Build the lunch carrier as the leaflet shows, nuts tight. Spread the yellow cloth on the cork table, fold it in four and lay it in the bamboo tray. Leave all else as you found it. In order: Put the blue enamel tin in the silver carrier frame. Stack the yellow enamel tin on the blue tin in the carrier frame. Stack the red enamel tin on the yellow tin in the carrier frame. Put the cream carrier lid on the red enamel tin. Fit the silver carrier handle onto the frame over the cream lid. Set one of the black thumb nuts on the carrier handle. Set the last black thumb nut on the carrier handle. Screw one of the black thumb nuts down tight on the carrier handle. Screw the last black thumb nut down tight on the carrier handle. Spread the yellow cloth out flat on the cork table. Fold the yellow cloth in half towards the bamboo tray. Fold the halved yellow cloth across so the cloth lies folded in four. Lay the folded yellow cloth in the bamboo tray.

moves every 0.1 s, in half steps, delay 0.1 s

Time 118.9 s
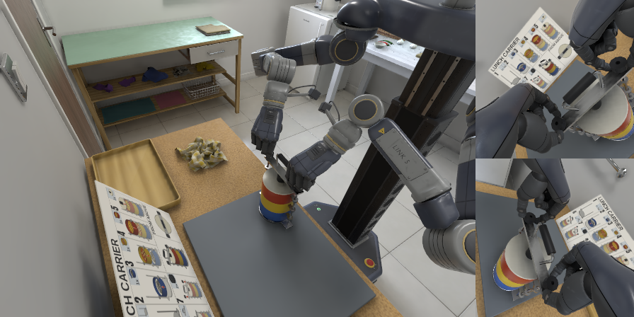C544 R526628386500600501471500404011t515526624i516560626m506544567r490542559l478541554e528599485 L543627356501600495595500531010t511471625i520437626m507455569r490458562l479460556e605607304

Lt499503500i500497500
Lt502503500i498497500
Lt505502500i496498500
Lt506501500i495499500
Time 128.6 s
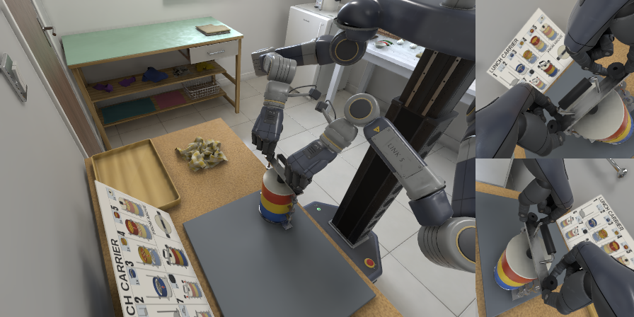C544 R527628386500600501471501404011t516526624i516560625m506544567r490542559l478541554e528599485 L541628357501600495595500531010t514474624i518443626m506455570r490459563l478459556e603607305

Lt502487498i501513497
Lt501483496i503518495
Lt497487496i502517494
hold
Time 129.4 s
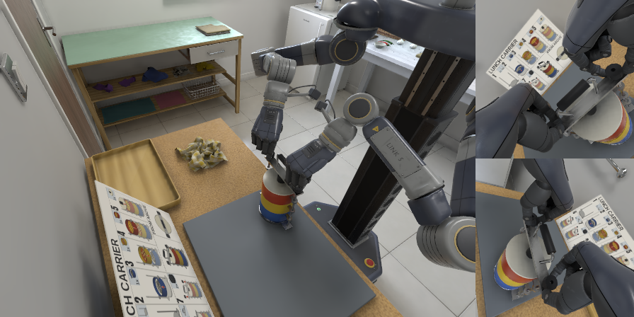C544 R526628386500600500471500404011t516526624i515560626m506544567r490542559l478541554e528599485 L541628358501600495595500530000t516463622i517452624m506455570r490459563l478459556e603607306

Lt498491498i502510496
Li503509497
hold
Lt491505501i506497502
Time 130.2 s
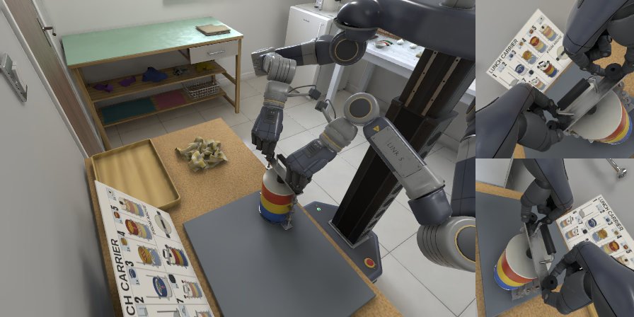C544 R526628386500600500471500404011t516526624i515560626m506544567r490542559l478541554e528599485 L541628358501600495595500531002t509469625i527450625m506455570r490459563l478459556e603607306

Lt507505499i490494500
Lt509503499i490496500
Lt507498499i494502499
Lt503490499i499510498
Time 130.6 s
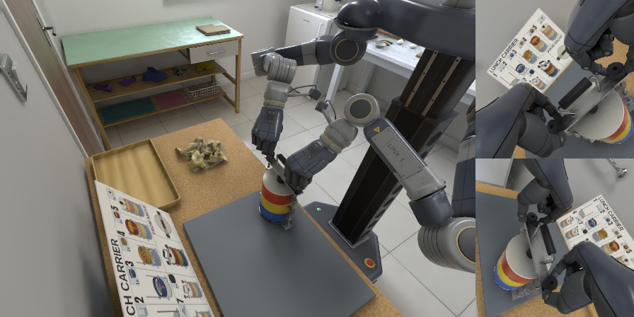C544 R527628385500600501471501404011t515526625i516560626m506544567r490542559l478541554e528599485 L541628357501600495595500531010t514474624i519443625m506455570r490459563l478459556e603607305

Lt501483497i502517496
Lt497485497i503518495
hold
Lt497493498i502513495
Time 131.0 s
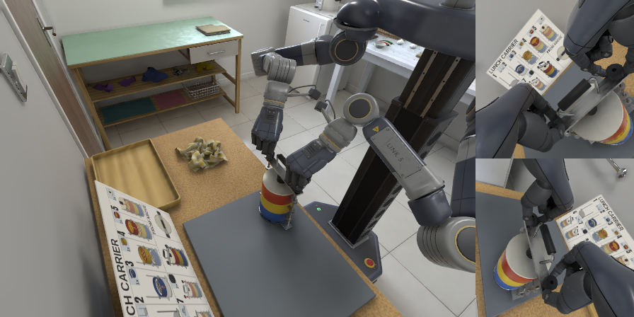C544 R526628386500600500471500404011t516526625i516560626m506544567r490542559l478541554e528599485 L541628358501600495595500531000t517463622i518451625m507455570r490459563l478459556e603607306

Lt497492498i501511495
Li501511495
Lt498491497
Lt499490497
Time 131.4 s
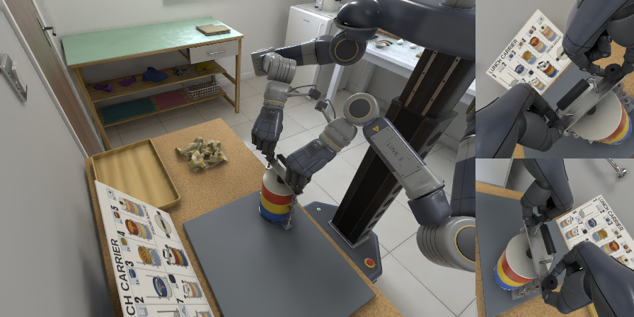C544 R526628386500600500471500404011t516526625i515560626m506544567r490542559l478541554e528599485 L541628358501600496595500530000t515463623i518454624m507455570r490459563l478459556e603607306

Li502508497
Lt499490498
Lt501494499i504504499
Lt497498500i504501500
Lt491505500i506495501
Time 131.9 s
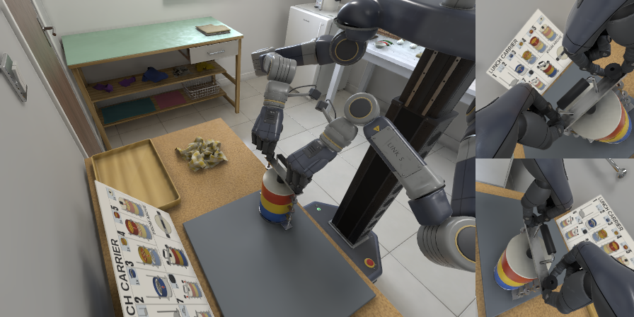C544 R527628386500600500471500404011t515526625i515560626m506544567r490542559l478541554e528599485 L542628358501600495595500530000t516462623i522455624m507455570r490459563l478459556e603607306

Lt488507501i506493502
Lt491508500i503492501
Lt497508500i499490502
Lt505506499i494490501
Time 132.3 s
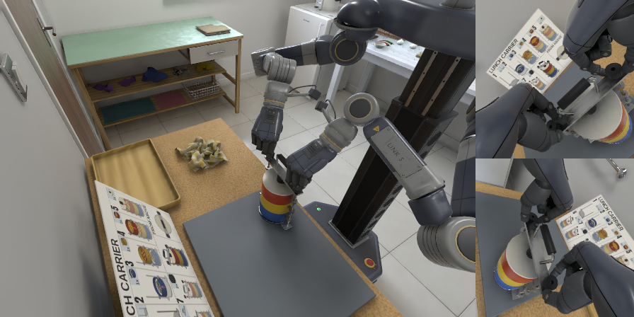C544 R526628386500600500471500404011t515526625i515560626m506544567r490542559l478541554e528599485 L541628358501600495595500531002t508470625i526452625m507455570r490459563l478459556e603607306

Lt508504499i492491500
Lt499499500i501500500
Lt501496501i498495501m500501503r500500502l500500501
Lt501495501i496493500m500501504r500501503l500500502
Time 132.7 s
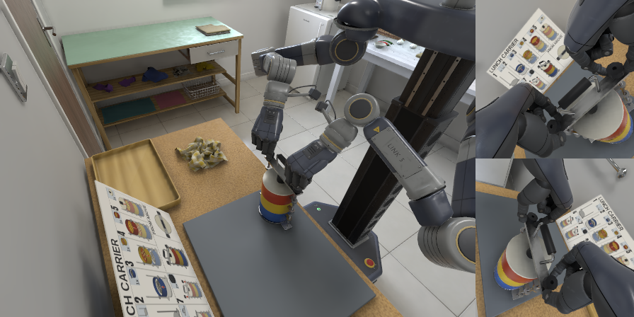C544 R526628386500600501471500404011t515526625i515560626m506544567r490542559l478541554e528599485 L541628357501600495595500531009t512474624i521444627m507455570r490459563l478459556e603607305

Lm500501504
Ri502492497 Li496495499
Rt498507498i502491497m500500499l500500499 Ll501501502
Rt498509498i502490497m500501498r500501499l500501498 Lt500502500i499498500
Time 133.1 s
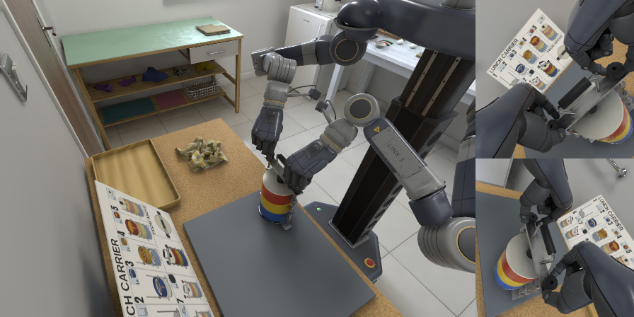C544 R526628386500600501471501404011t515526625i516560625m506544566r490542559l478541554e528599485 L541628357501600495595500531008t515469625i516437626m507456574r490460566l478460558e603607305

Rt498511497i501489496r500501498 Lt500506500i499494500l501501501
Rt498512497i501487496m500501498
Rt499513496i502486495m500500498r500501498l500500499
hold
hold
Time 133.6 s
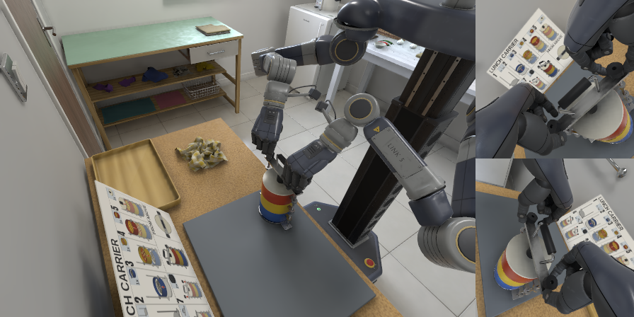C544 R526628386500600501471501404011t515527624i516560625m506545564r490542557l478542552e528599485 L541628357501600495595500531015t515474625i515432626m507456575r490460566l479461559e603607305

hold
R503498501
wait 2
L502498499
L501498497502502499500
L502500493503502501500
L503502491503504503500
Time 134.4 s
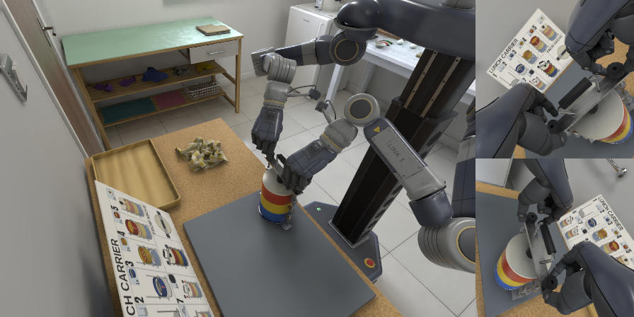C544 R526628386500600500471500404010t516527624i516560625m506545563r490543556l478541551e528599485 L541628357501600495595500530016t515475625i515431626m507456575r490460566l479461559e603607305

L502500489505504503500
L501500489504504501500
L501500491504502501500
hold
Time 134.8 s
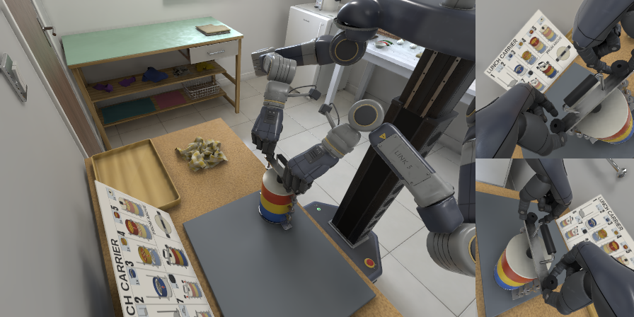C544 R526628386500600500471500404010t516527624i516560625m506545563r490543556l478541551e528599485 L541628355500600499596500528017t515476625i515431626m507456575r490460566l479461559e608609303

L502500499
Lt500500499
hold
Lt500498500i500506500
Lt501500500
